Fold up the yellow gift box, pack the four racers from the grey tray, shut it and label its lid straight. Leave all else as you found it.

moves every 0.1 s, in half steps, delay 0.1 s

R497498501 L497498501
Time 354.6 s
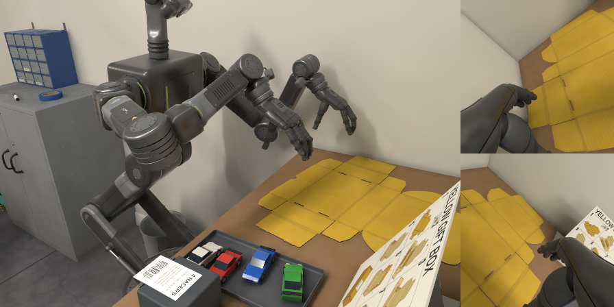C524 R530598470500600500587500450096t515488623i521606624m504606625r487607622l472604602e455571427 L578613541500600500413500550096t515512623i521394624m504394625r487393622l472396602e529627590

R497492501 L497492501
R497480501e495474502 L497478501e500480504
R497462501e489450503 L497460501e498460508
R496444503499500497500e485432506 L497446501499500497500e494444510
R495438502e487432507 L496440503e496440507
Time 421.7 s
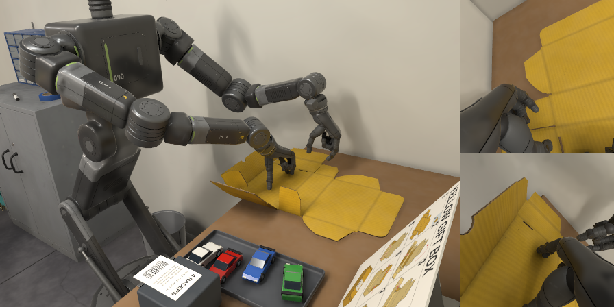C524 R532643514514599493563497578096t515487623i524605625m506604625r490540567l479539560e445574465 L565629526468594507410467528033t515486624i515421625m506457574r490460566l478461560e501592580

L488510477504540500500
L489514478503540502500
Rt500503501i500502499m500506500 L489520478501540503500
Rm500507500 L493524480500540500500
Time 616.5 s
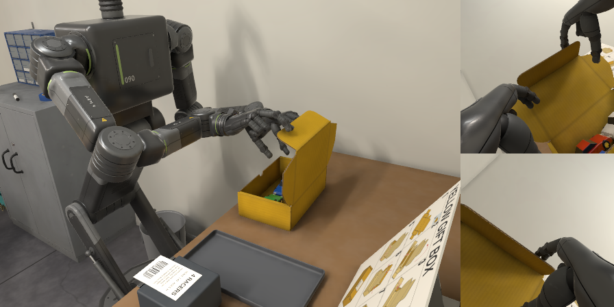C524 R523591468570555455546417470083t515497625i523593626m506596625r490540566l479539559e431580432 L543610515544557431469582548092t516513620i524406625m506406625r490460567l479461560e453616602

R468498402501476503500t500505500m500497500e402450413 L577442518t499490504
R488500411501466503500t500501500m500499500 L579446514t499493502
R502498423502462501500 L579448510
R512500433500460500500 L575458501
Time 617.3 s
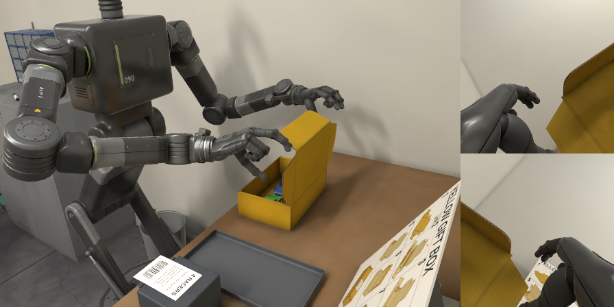C524 R520592439580557484556418489080t515499624i523595625m506594625r490540566l479539559e402564410 L571593516544557431470582548080t515501624i524406625m506406625r490460567l479461560e481610599

R564518463e540512515 L555508459500500500500
R545514477 L536506472
hold
hold
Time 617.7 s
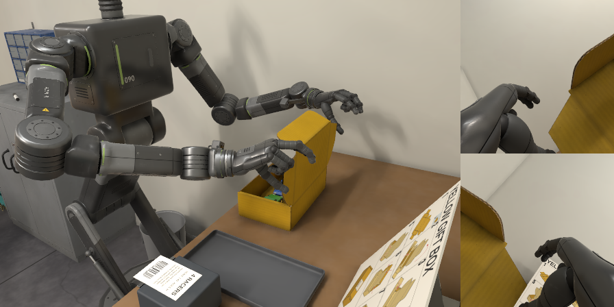C524 R532596431581558489557418492080t515499624i523595625m506594625r490540566l479539559e408565412 L581595509544557431469582549080t515501624i524406625m506406625r490460567l479461560e489608590

hold
hold
hold
R500500500
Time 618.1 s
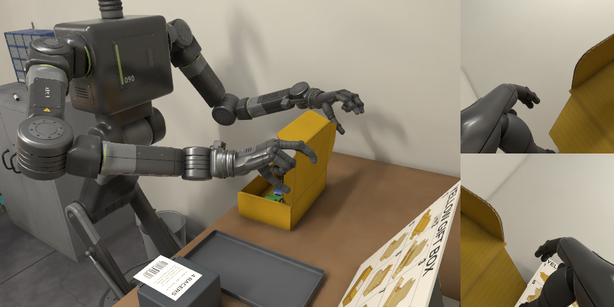C524 R531595431581557489557418492080t515499624i523595625m506594625r490540566l479539559e408565412 L581595509544557431469582548080t515501624i524406625m506406625r490460567l479461560e489608590

L500500500
L499500502
hold
hold
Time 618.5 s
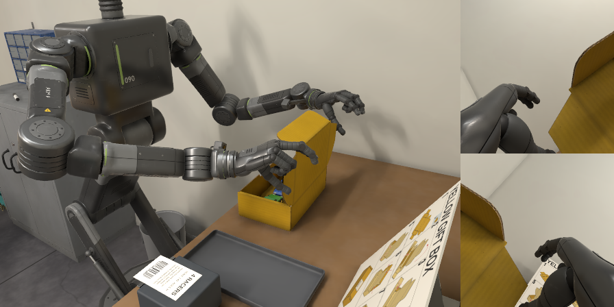C524 R532595431581557489557418492080t515499624i523595625m506594625r490540566l479539559e408565412 L582595509544557431469582549080t515501624i524406625m506406625r490460567l479461560e489608590

hold
R504498514 L488498489
R507498529 L475496479
R495496538 L462496486
R477496537 L455496503
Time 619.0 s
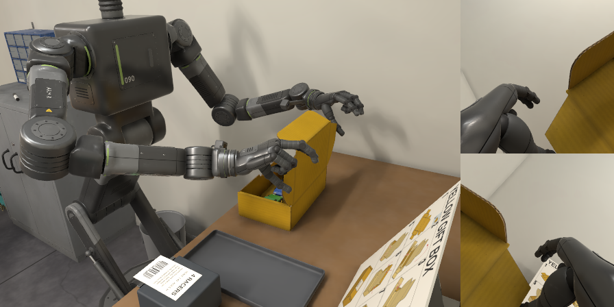C524 R533595433581557489557418492080t515499624i523595625m506594625r490540566l479539559e410566412 L580595507544557431469582549080t515501624i524406625m506406625r490460567l479461560e489608589

R466494541e489496496 L449496513
R467496548t504501500e492498498 L446496511t504499501
R472494551t507502501e498500499 L444494506t507498501
R477496554t510504501 L444496498t510497502
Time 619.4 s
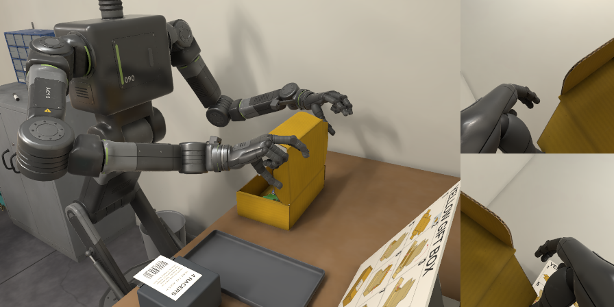C524 R528595440581557488557418493083t508496623i523595625m506594625r490540566l479539559e408565412 L572595509544558431470582549082t508503623i524406625m506406625r490460567l479461560e483610593

R487496557t512505502 L443496487t513495502
R496498557503500499500t513505502 L448498478t514495502
R505500553t509504501 L453500469
R512500548t507502501 L461500467t507497501
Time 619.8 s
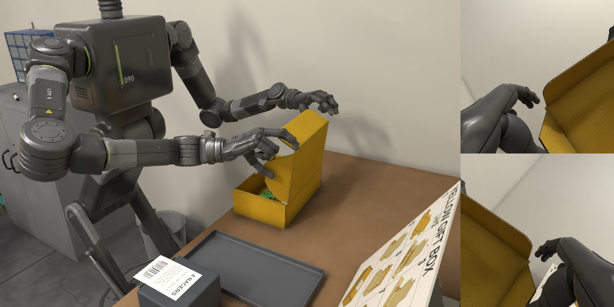C524 R525594449581557489557418493080t515500624i523595625m506594625r490540566l479539559e409567413 L562594508544558431470582549080t515501624i524406625m506406625r490460567l479461560e476612595

R511500534e525504512 L474498476
Rt504501500e515500506 L486498488t504498500
Rt502501500 Lt502498500
Rt501501500
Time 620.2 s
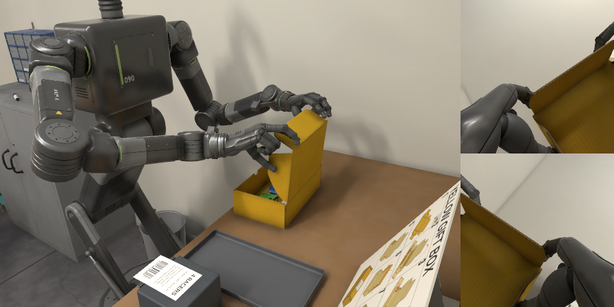C524 R526594455581557489557418493079t519500625i523595625m506594625r490540566l479539559e413568415 L557594504544558431470582549079t519500625i524406625m506406625r490460567l479461560e473614593

Lt501499500
R505502498502500501500t500500499 L505502496502500501500t500499500
R516512493502500505500 L513514489504498505500
R516522493t499500500 L512524491t500499500
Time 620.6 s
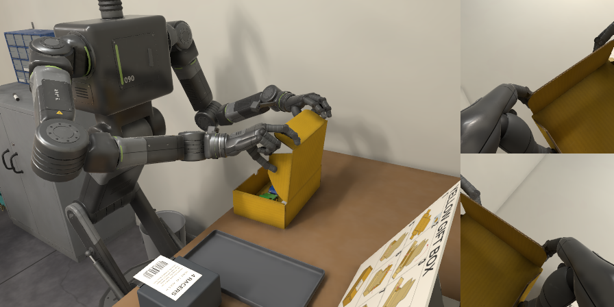C524 R527595455581558489557418492079t518501624i523595625m506594625r490540566l479539559e413568415 L557595503544558431469581549079t517500625i524406625m506406625r490460567l479461560e473614592

R500532500500500500500t499500500 L497532501498500499500t500499500
R478532511500500491500t500500501 L479530513492500493500
R464524519498500483500 L467524523487500490500t501500500e461502542
R458516522497500480500 L460516526483500490500e449506529
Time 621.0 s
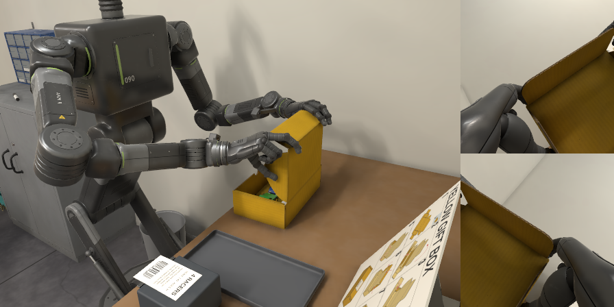C524 R526600456581557489557418492080t514500624i523595625m506594625r490540566l479539559e413571416 L557600504545557431470582548078t515499625i524405625m506406625r490460567l479461560e472614595

R455516523498500478500t502499500 L459518528481500489500t502501500
R457520524498500478500e480532512 L462520527481500489500t502502500
R458524522497500477500 L462524527481500489500t503502500e416520458
R461526522497500477500t503499500 L465526526481500489500t503502500i500502500e423516457
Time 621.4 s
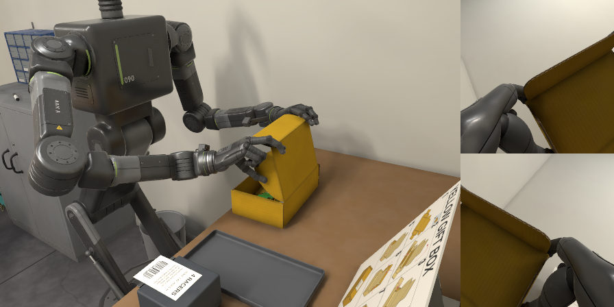C524 R519603460588545488545411494081t514500625i523596625m506594625r490540566l479539559e408578418 L550603509548545425476589538079t514499624i524404625m506406625r490460567l479461560e461616597

R462530520498500478500i500498500 L465528526482500488500t503502500e434510463
R464530519498500478500t504500500 L468530525482500488500e446506470
R464532519498500478500i500497501 L469534524482500488500t504501500e452504471
R465534517498500478500 L471536523481500489500i499502501e459502466
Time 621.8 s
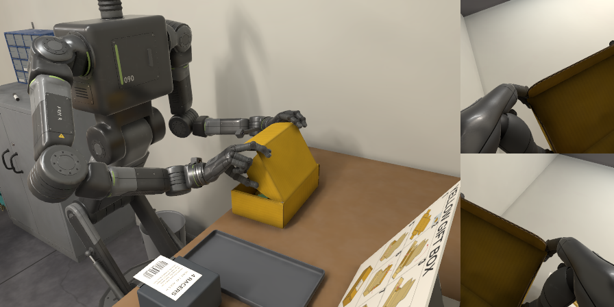C524 R512608463594532488532405496081t514499624i524595625m506594625r490540566l479539559e406584421 L543608513551532420483595527081t514501624i524405625m506406625r490460567l479461560e448618590

R468538517498500478500 L474536522481500489500e467502461
R475530511498500483500t503500500 L480528516484500491500i499503501e478500469
R487518507499500490500i500498500 L488518509
R496504503500500496500 Lt502499500
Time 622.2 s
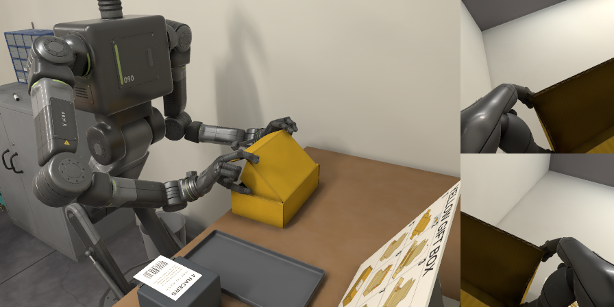C524 R506614466597520487520402498080t516500624i524595626m506594625r490540566l479539559e405590426 L539614517553519417490598516080t516501624i523406626m506406625r490460567l479461560e441619583

L500502500
hold
R499498497t501502500m500497500
R490478485503500504500t500505500i500501500m500495500 Lt502502500
R481456473502502508500m500495500
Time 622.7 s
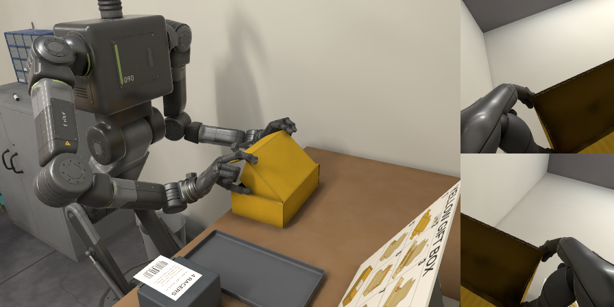C524 R506614466597519487519402498078t515501624i524594625m506594625r490540566l479539559e405591426 L539614517553519417490598516078t516499624i523406626m506406625r490460567l479461560e441619583

R479444477504508521500t500505500m500495500 Lt501503500
R484448491507510533500t500505500m500495500 Li500501500
R488452505510512540500i500498500m500498500
R491452509509512542500t500511500i499493501m500496500r500501498l500500498e492470477
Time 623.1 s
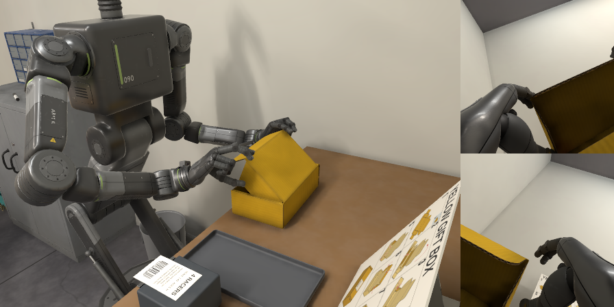C524 R502606463594531484530405494069t515506624i524594626m506587625r490540566l479539559e398585420 L539614517553519417490598516079t515500625i523406626m506406625r490460567l479461560e441619583

R490456510509512542500t500501500i500496500m500499500r500500501l501500500e508470482
R491458511509512542500i500497500m500499500r500500501 Lt501504499i501501500
R498464512511512543500i500498499l500500501
R503470515511512543500i500497500
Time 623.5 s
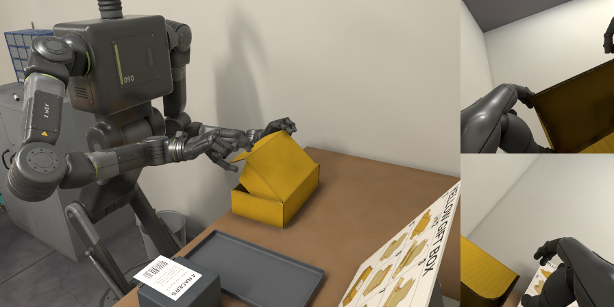C524 R500599464581556480554417485061t515511624i524589626m506585625r490540566l479539559e398580417 L539614517553519417490598516079t515500625i523406625m506406625r490460567l479461560e441619583

R511478522513512542500i500501500
R517486528516512541500i500497500e578482516
R524494534516512541500
R530500537516512541500 Lt500505500
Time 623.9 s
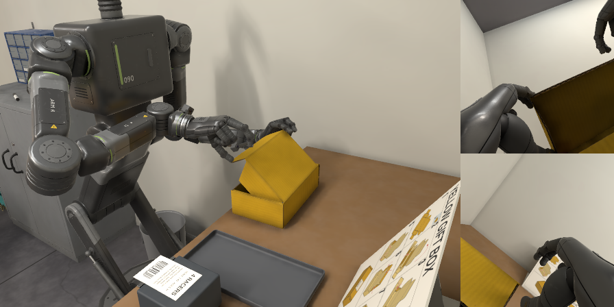C524 R501595468561577480572436474062t515509624i524588626m506585625r490540566l478539559e409577418 L539614517553519417490598516079t515500624i524406625m506406625r490460567l479461560e441619583

R531504538519512540500
R531504538519512540500 Lt500505499
R531506538519512540500 Li499500500
R533506539517512539500e577486552
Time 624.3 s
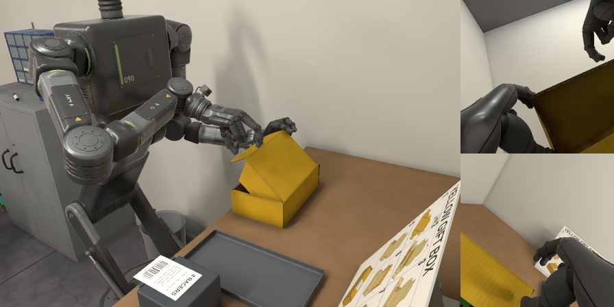C524 R505596475538591486583460462061t515509624i523585625m506585625r490540566l478539559e425575424 L539614517553519417490598516079t516500625i524406625m506406625r490460567l479461560e441619583

R534506537517512539500
R534506537518512537500
R532510536520512538500
R529518534517512535500e552484547 Lt500506499
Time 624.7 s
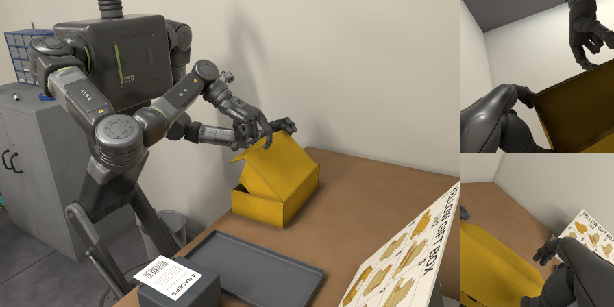C524 R511598483512599495587487452061t515509624i523585625m506585625r490540566l478539559e438573434 L539614517553519417490598516079t515500624i523406625m506406625r490460567l479461560e441619583

R521534523511508525500e535480528 Li500501500
R512546511506504515500e514492512 Lt499506499
R503536502e501504503
R498516499
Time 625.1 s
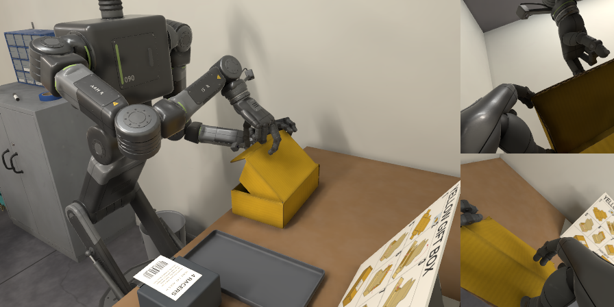C524 R514602488495600503584506447061t515509624i523585625m506585625r490540566l478539559e445571441 L539614518553518417490598516079t516500624i523406625m506406625r490460567l479461560e441619583

hold
Lt499507499
Li501500500
R499510497497502494500m500499500
R501524498489502483500t499500500
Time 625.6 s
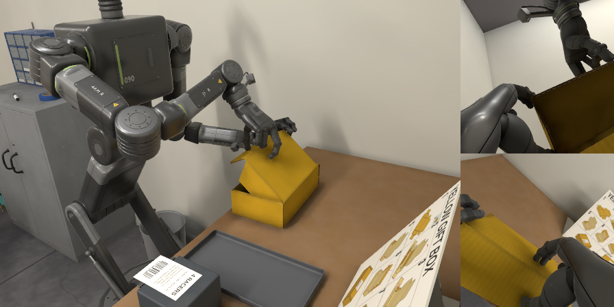C524 R514606488494600504584507447061t515509624i523585625m506586625r490540566l478539559e445571441 L539614517553518417490598515079t515500624i524406625m506406625r490460567l479461560e441619583

R501538498482500474500
R502544497482500471500
R503546495483500472500t500501500 Lt499507499i499500500
R506546494486500476500
